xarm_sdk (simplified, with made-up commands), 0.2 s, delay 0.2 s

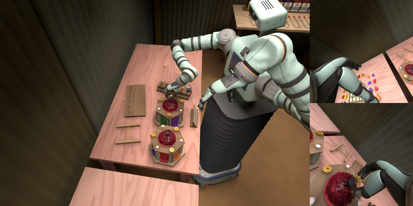R 416 -102 1097, 1 -1 -100, 94 -34 1, 34, tips 12 16 105, 20 63 105, 5 63 105. L 421 344 1529, 0 0 -100, -100 0 0, 81, tips 13 10 103, 18 -89 104, 3 -90 105. Base. Camera 684 683 1987, -13 -64 -76, -97 24 -3
right.set_servo_cartesian([415.8, -101.6, 1097.3, 179.1, 0.2, 70.3])
right.set_gripper_position(360)
right.move_thumb(12.5, 15.9, 104.8)
right.move_index(20.0, 62.7, 105.1)
right.move_middle(5.1, 62.6, 105.3)
left.set_servo_cartesian([421.2, 343.7, 1528.8, -179.9, -0.1, -90.0])
left.set_gripper_position(850)
left.move_thumb(12.7, 10.3, 103.3)
left.move_index(17.8, -89.0, 104.3)
left.move_middle(3.5, -89.5, 105.2)
base.move(0.0, 0.0, 0.0)

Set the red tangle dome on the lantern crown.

right.set_servo_cartesian([403.5, -135.7, 1117.2, 179.6, 0.4, 80.6])
right.set_gripper_position(631)
right.move_thumb(12.5, 3.7, 104.8)
right.move_index(20.0, 75.1, 105.1)
right.move_middle(5.1, 75.0, 105.3)
left.set_servo_cartesian([421.1, 343.4, 1528.8, -179.9, -0.1, -90.0])
base.move(-0.1, -0.1, 0.0)
